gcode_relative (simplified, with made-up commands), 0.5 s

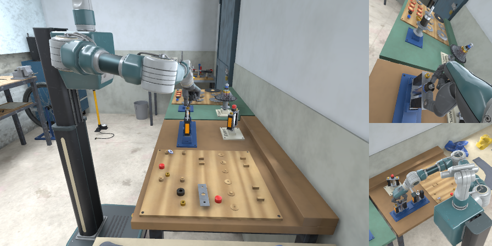R 452 150 114, 0 0 -100, 34 94 -1, 9, tips 16 30 106, 18 63 108, 7 44 68, -10 40 61, -21 40 56. Base. Camera 499 -869 440, -6 92 -38, 100 7 1

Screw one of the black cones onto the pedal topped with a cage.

G91 G1 X0.0 Y-1.6 Z0.1 A0.0 B-0.3 C-54.0 S0.0
M100 (thumb) 0.1 0.9 -0.5
M100 (middle) 0.0 0.1 -3.4
M100 (ring) 0.1 0.4 -2.9
M100 (little) -0.5 0.8 -2.3
